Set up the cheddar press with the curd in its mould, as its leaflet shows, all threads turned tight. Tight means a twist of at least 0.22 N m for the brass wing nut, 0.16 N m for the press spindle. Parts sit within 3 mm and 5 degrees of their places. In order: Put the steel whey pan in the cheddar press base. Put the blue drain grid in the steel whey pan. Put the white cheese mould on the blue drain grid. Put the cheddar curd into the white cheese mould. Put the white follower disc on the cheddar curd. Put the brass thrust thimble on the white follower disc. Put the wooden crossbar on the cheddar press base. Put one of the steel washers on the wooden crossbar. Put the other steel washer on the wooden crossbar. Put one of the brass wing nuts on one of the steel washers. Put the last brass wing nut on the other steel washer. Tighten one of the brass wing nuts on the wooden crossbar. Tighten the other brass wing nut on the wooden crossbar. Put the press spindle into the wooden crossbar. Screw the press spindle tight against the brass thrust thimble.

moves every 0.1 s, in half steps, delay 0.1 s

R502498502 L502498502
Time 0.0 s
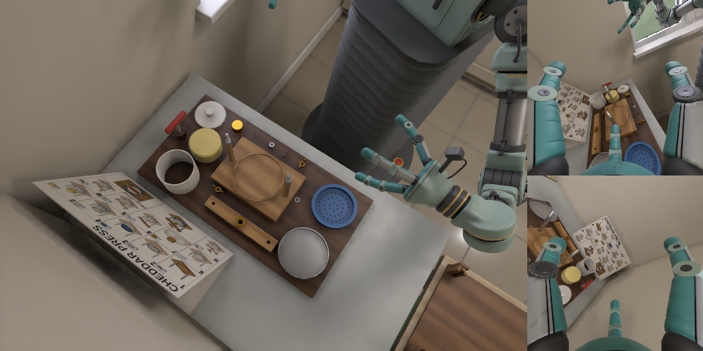C569 R488645414471523407411458517142t500418647i571541647m429541647e496675522 L558665326425509566565486575142t500582647i571459647m429459647e644705322

B503503500
B510511501
B520522503
B530533505
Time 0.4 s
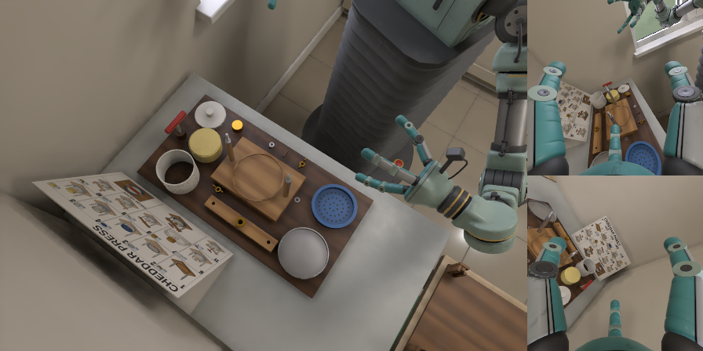C569 R488645412471522407411458518142t500418647i571541647m429541647e496675520 L558664325425509566564487575142t500582647i571459647m429459647e644705320

B538541506
B543546506
B544547506
B541545506
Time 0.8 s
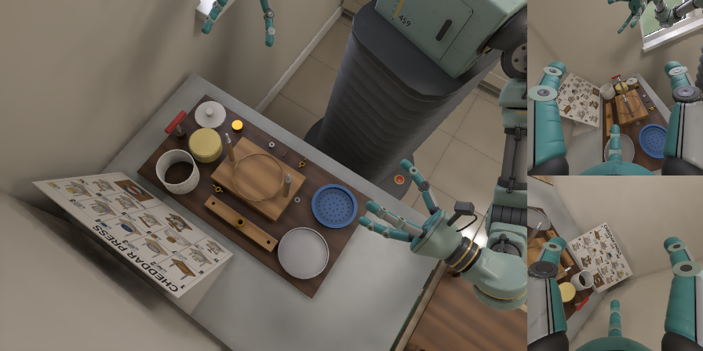C569 R486645384473523407411458516142t500418647i571541647m429541647e492675496 L557666298424509564563486576142t500582647i571459647m429459647e643704300

B536539505
B529531504
B520521503
B509511502
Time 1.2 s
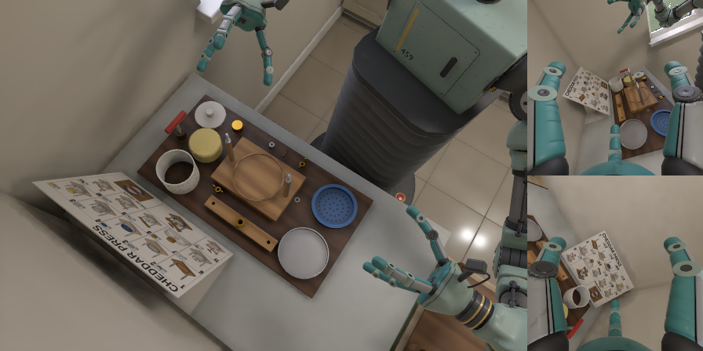C569 R485645362474523406410458514142t500418647i571541647m429541647e490675474 L558665277423509564562486577142t500582647i571459647m429459647e644705278

hold
hold
hold
hold
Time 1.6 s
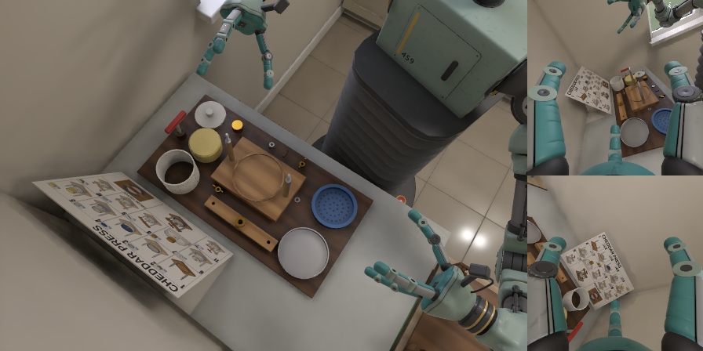C569 R486645362474523406410458515142t500418647i571541647m429541647e490675471 L558665277423509563562486577142t500582647i571459647m429459647e644705275

hold
hold
hold
hold
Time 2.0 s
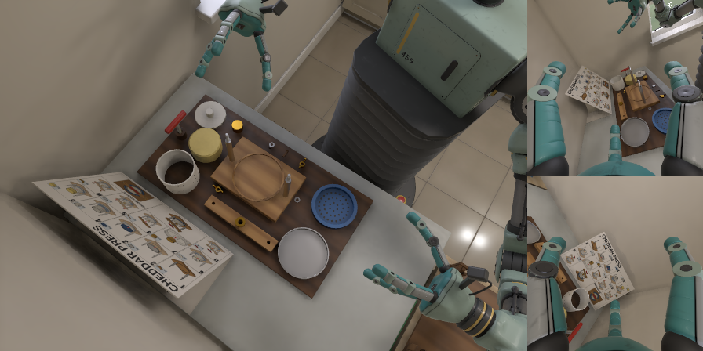C569 R485645360474523406410458514142t500418647i571541647m429541647e490675470 L558665276423509563562486577142t500582647i571459647m429459647e644705275

hold
hold
hold
Rt500503500i497498500m503498500 L496508502497500494500
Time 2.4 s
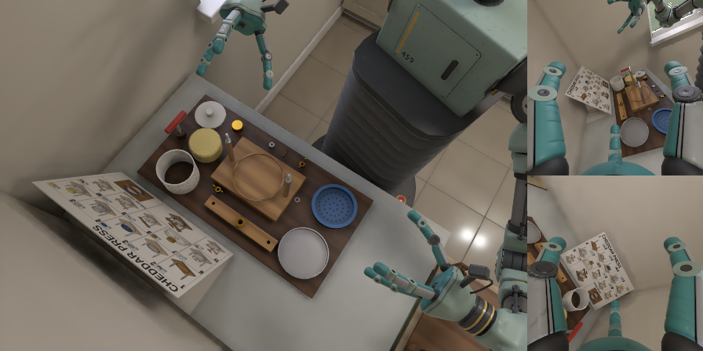C569 R485645361474523406410458514142t500418647i571541647m429541647e490675470 L558665276423509563562486577142t500582647i571459647m429459647e644705275

Rt500505500i496498500m504498500 L492522505493498487500
Ri496498500m504498500 L481548512484496475500
Rt500504500i496498500m504498500 L470570518477494464500
Rt500503500i497498500m504498500 L458594521468492451500
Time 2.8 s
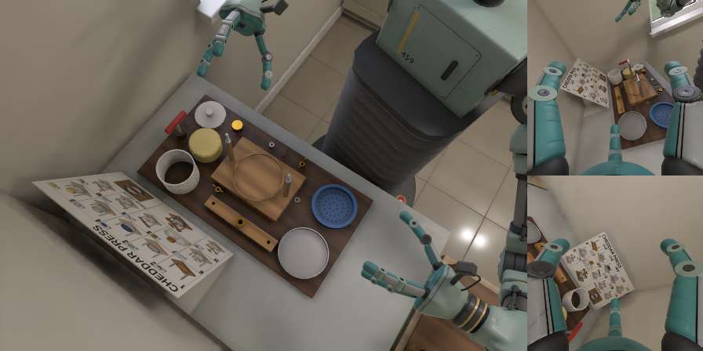C569 R485645361474523406410458514138t500423647i566538647m434538647e490675470 L555671277424520561559484579142t500582647i571459647m429459647e645703274

Rt500503500i497498500 L452606522465490443500e482464474
Rt500502501i496498501m503498501 L448616524461486440500e466466477
Rt500510502i486492503m513492503 L446618525461484440500e450470480
Rt500501500i498499500m503498500 L446618525459484442500e435470482
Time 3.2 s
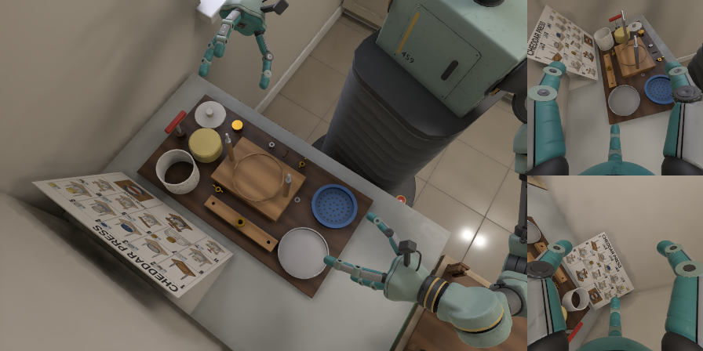C569 R485645361474523406410458514129t500427647i562536647m438536647e490675470 L547692281433557549549484586142t500582647i571459647m429459647e643697270

Rt500507501i491494501m510494501 L446618525459482442500e417474487
Rt500495499i508504498m493504498 L445618527457482442500e400478493
Rt500497499 L445620527457480444500
Ri508505498 L448616526459482444500e379464504
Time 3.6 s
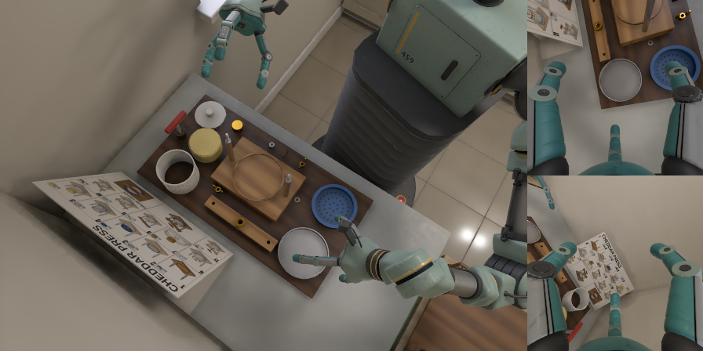C569 R485645361474523406410458515119t500430648i558533648m443533648e490675470 L537714284455586525535491593142t500582647i571459647m429459647e630693267

Rt500498499 L452612524462482447500e375452509
L458602519470486449500e374446515
L469592515478488452500e381452526
L483564507491494463500e410464524
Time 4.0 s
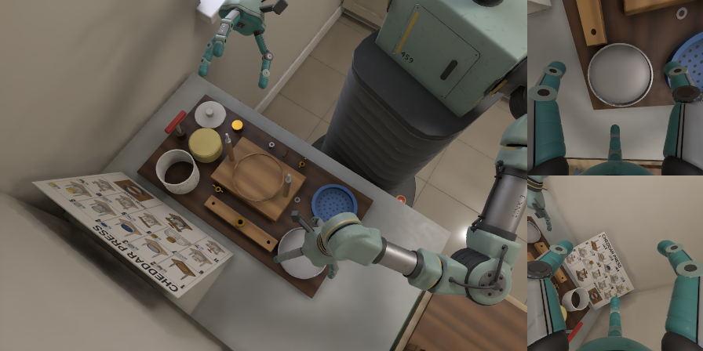C569 R485645361474523406410458515129t500427647i563537647m438536647e490675470 L529735288485599501524502597142t500582647i571459647m429459647e609686269

L494536503500498474500e442476519
hold
hold
hold
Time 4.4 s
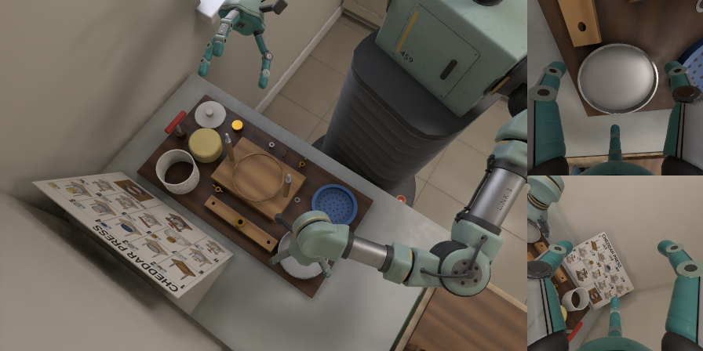C569 R485645361474523406410458514130t500427647i563537647m438536647e490675470 L528742288500600500523500597142t500582647i571459647m429459647e597681272

L504498500500500500500
L502498500
hold
hold
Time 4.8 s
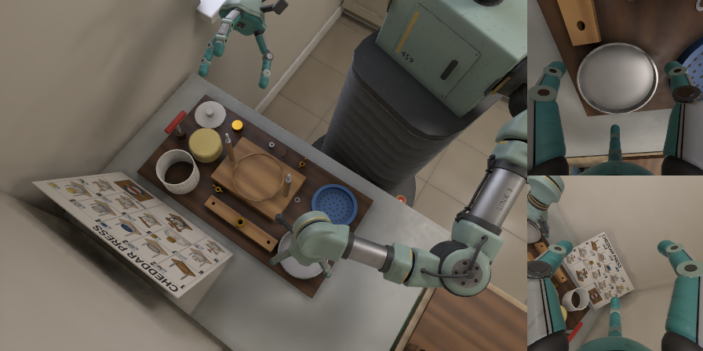C569 R485645361474523406410458514130t500427647i564537647m438536647e490675470 L528742288500600500523500597142t500582647i571459647m429459647e597681272

hold
R506496501 L504496500
R508494501 L506494501
hold
hold
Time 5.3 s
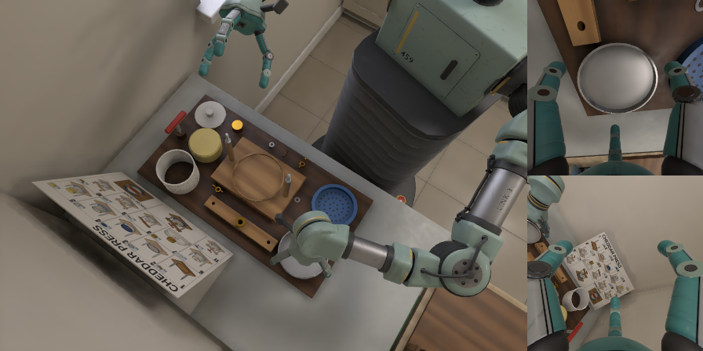C569 R485645361474523406410458514130t500427647i564537647m438536647e490675470 L528741288500600500523500597142t500582647i571459647m429459647e597680272

hold
L502512498
L502524498e496510506
L502536498e496508506
L502534500e496508506
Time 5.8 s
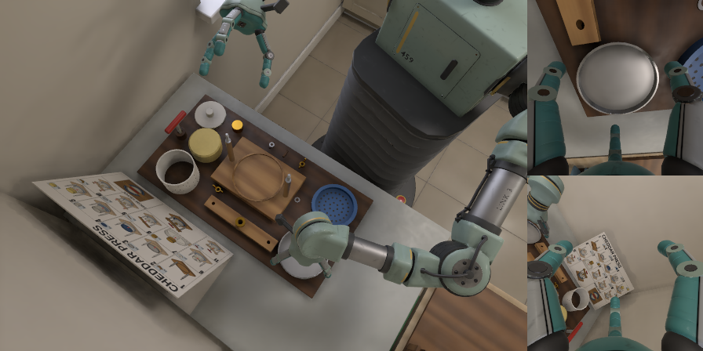C569 R485644361474523406410458514130t500427647i564537647m438536647e490675470 L528744288500600500523500597142t500582647i571459647m429459647e597682272

R504496498 L502522500e496508506
Le498506504
hold
L504498500
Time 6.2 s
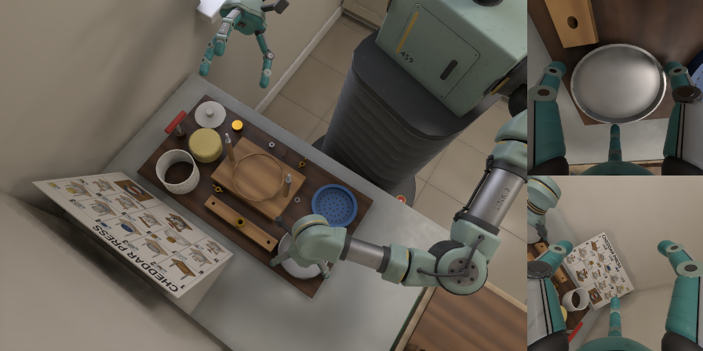C569 R485644361474523406410458514130t500427647i564537647m438536647e490675470 L528748288500600500523500597142t500582647i571459647m429459647e597682273

hold
Lt500496500i496502500m504502500
Lt500488500i489506500m510506500
Lt500488500i490506500m510506500
Lt500499500i499500500m501500500
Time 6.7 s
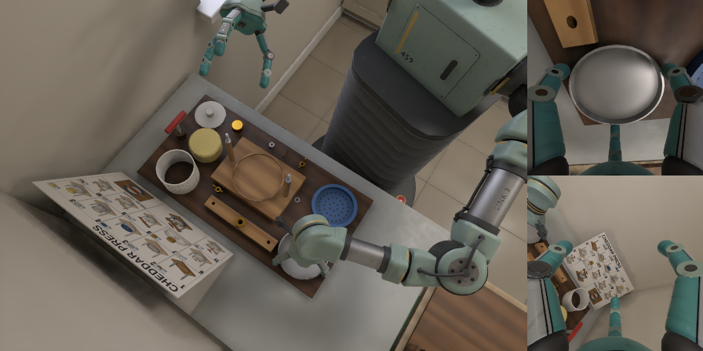C569 R485644361474523406410458514130t500427647i564537647m438536647e489675470 L528748288500600500523500597133t500575646i564463646m435462646e597682273

Lt500497502i494504503m507504503
Lt500491504i486508505m515509505
Lt500487504i482511505m519512505
Li483510504
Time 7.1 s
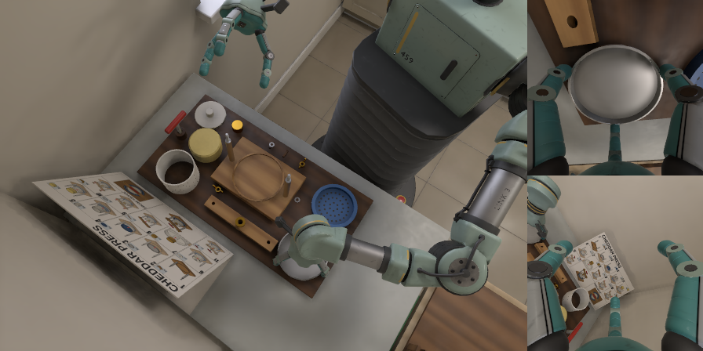C569 R485644361474523406410458514130t500427647i564537647m438536647e489675470 L528748288500600500523500597132t500575648i564463648m436463647e597682273

Lt500488502
hold
Li483509503m517510503
hold
R504500502 L502496500
R501508510506500501500 L502484500
R498524522516502499500 L502464500
R490550545534504497500 L502424500
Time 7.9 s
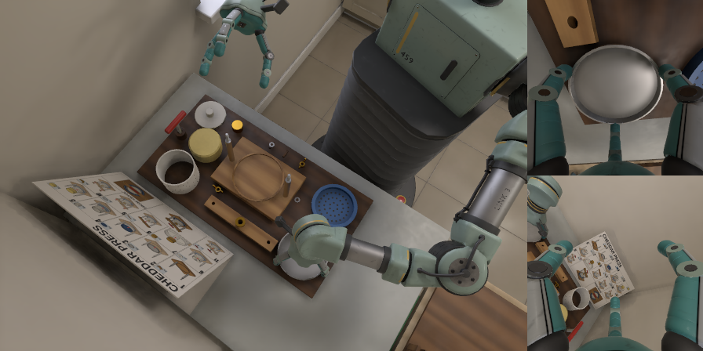C569 R485646362474525407410458514130t500427647i564537647m438536647e490675470 L528747288500600500523500597131t500574648i563463648m436463648e597682273

R484576567549506494500 L502386500
R479600586563508493500 L502354500
R478616596571510494500 L500338504e485404485
R475622602577510495500 L489332507e472396496
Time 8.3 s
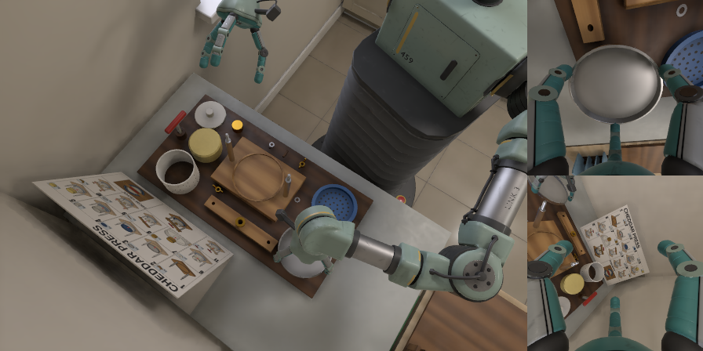C569 R482661374472552419409458505130t500427647i564537647m437536647e493666481 L528727288500600500523500597131t500574648i563463648m436463648e596671269

R473624602577512493500 L473336516502504500500e457398510
R471624600577512493500 L441354529502508500500
R474624598577512493500 L414380547500514500500
R474618592573510494500 L388424569500520498500
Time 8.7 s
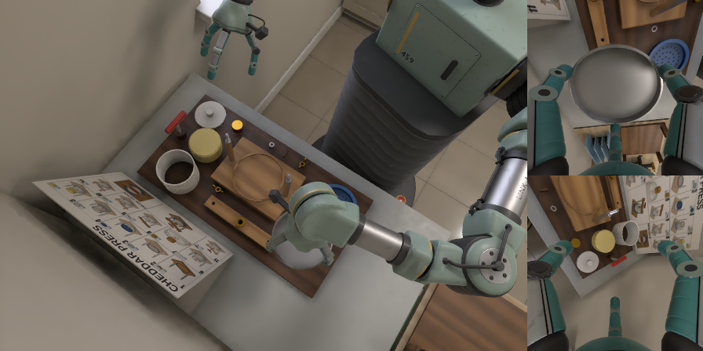C569 R477684393471583453408463492130t500427647i564537647m437536647e496660486 L521700291500600501526500597131t500574648i563463648m436463648e590653270

R477606584565510495500 L378460588498522500500
R484580565550508498500 L392488615500526500500e388486613
R492552543534506499500 L418496636500526502500e404502608
R498524520518502502500 L457506653500526502500
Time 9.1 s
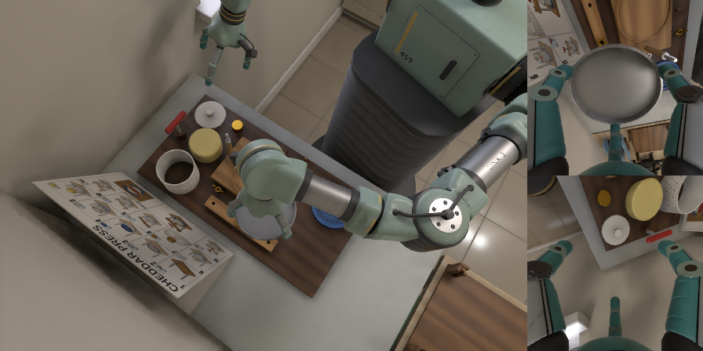C569 R472703408472595488406470484130t500427647i564537647m437536647e495660484 L500693308501600500539499592131t500574648i563463648m436463648e570643287

L487520655500524502500
L504558637500520502500
L511598611500516500500
L508638573500510500500e483602537
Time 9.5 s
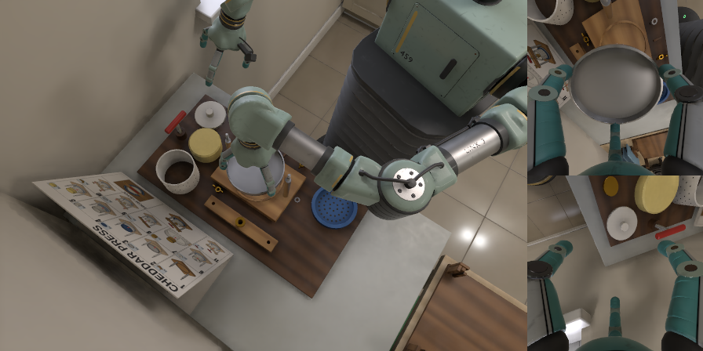C569 R472705410471596493406470483130t500427647i564537647m437536647e494661483 L497699334501600500551500586131t500574648i563463648m436463648e560647300

L506652543e493614530
L504652518
L505636506
R506494501500500500500 L504602502
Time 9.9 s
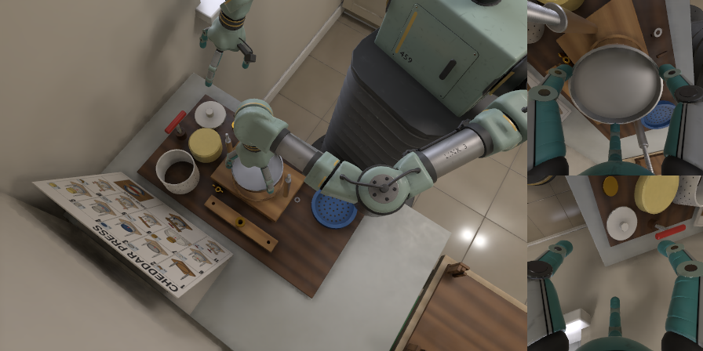C569 R472705410471596493406471483130t500427647i564537647m437536647e494661482 L497726342501600500554500584131t500574648i563463648m436463648e558665306

L504566500
R504496500 L504530500
hold
L504500498
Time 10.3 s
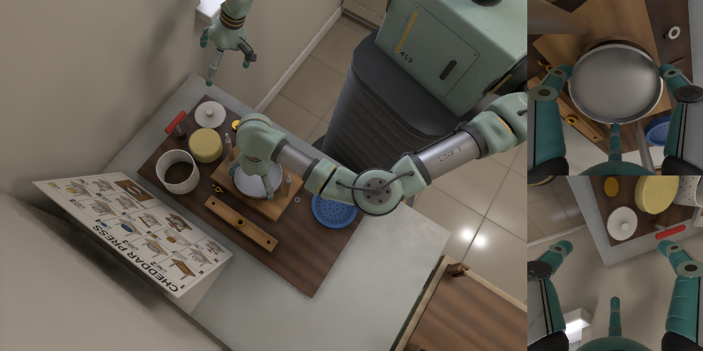C569 R472705410471596493406471484130t500427647i564537647m437536647e494661482 L497738342501600500554500584131t500574648i563463648m436463648e559674308

hold
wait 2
L504500502
L504504504500502502500
L503508506
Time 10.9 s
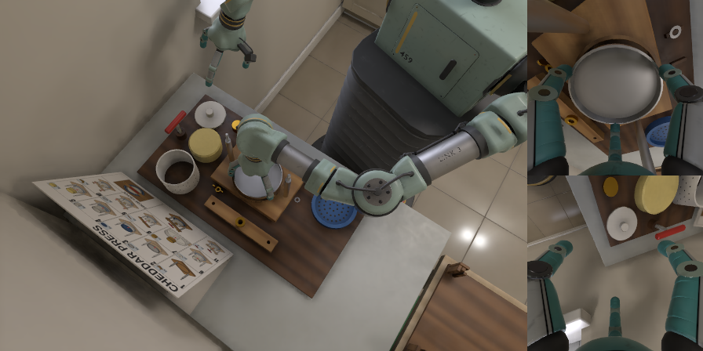C569 R472705410471596493406471483130t500427647i564537647m437536647e494661482 L497738342501600500554500584131t500574648i563463648m436463648e559675308

L504508504
L504510502
L504510500
L504510500
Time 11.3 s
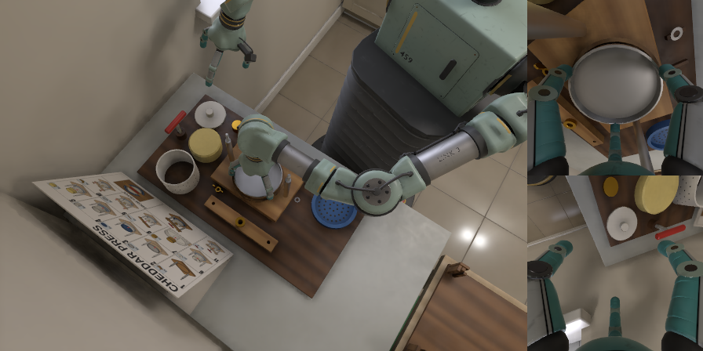C569 R472705410471596493406471483130t500427647i564537647m437536647e494661482 L498740343500600500555500584131t500574648i563463648m436463648e559676308

L504508500i484509503m517511503
hold
hold
hold
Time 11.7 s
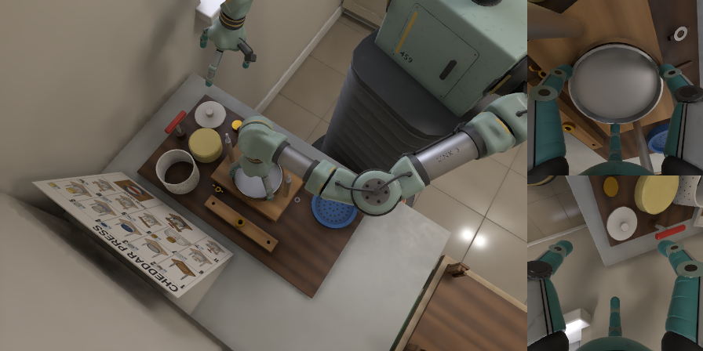C569 R472705410471596493406471483130t500427647i564537647m437536647e494661482 L498742343500600500555500584131t500574648i563463648m436463648e559677309

L504500500t500494501i492505502m508505502
Lt500501500i499500500m500500501
Lt500501500i501499500m499499500
Lt500503500i502499500m498499500
Lt500503500i503499501m498499500
Lt500504500
hold
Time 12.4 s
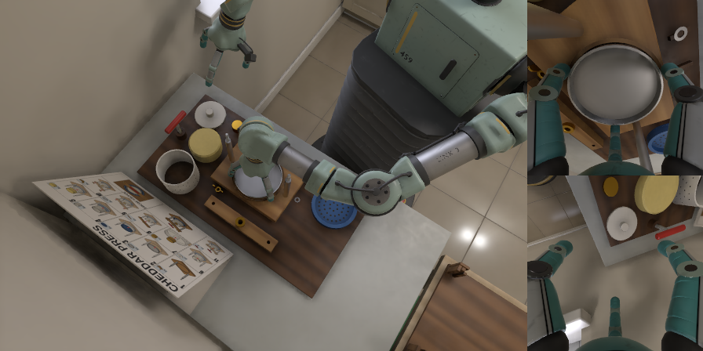C569 R472705410471596493406471483130t500427647i564537647m437536647e494661482 L498743343500600500555500584140t500579647i567461648m433461648e560677309

Lt500501500
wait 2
L502482498500500504500t500499500i500500499m501500500
L504464498499500508500t500495501i495502501m506503502
L506428497501500516500t500491502i490505502m511506503
L511398493500500524500t500501499i503498498m497498499
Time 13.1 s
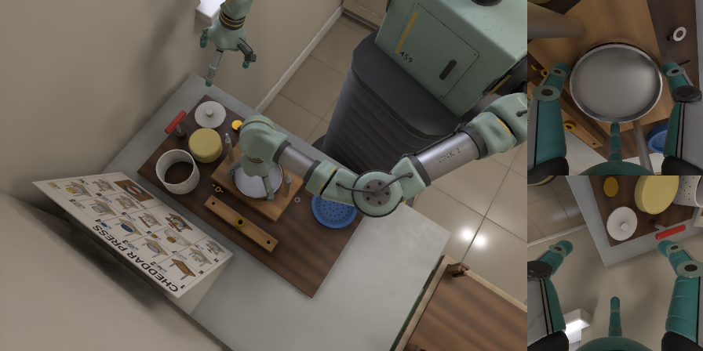C569 R472705410471596493406471483130t500427647i564537647m437536647e494661482 L498741343498600500555502584139t500579648i566462648m434462648e560676307

L520370480499500530500
L533362461497500532500t500506498
L552380430496500526500
L570412406496500518500
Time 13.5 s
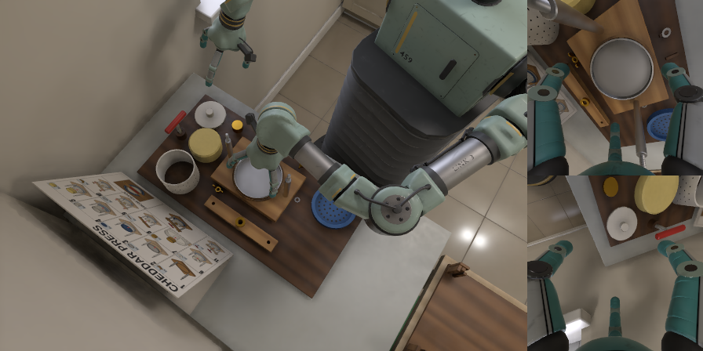C569 R472705410471596493406471483130t500427647i564537647m437536647e494661482 L500721340481598499554511584141t500579647i568461647m432460648e565667295

L594450392497500506500e595476402
L613478397496498500500
L635494427497498494500
L648502462497498492500
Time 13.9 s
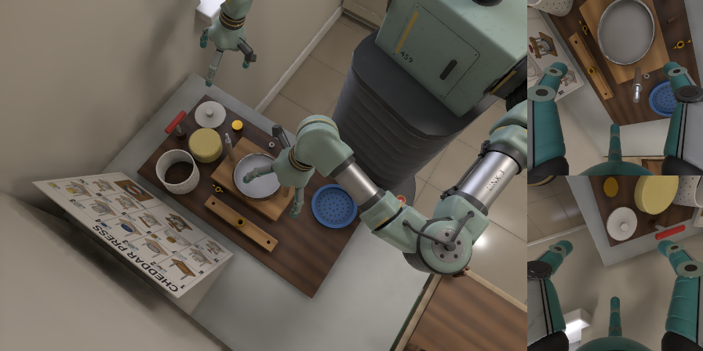C569 R472705410471596493406471483130t500427647i564537647m437536647e494661482 L514709322474596497552517583142t500580647i569460647m431460647e581660277

L651516499497500490500
L643540518499500486500e556530475
L616580524502500478500
L583612519506500472500
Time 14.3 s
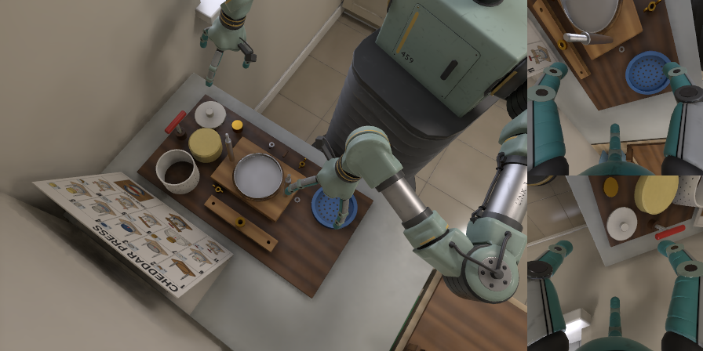C569 R472705410471596493406471483130t500427647i564537647m437536647e494661483 L539712318478598495553516583142t500580647i569460647m431460647e596661267

L547628510506500472500
L526622504506500474500
L512594503506500480500
L506562503505500486500
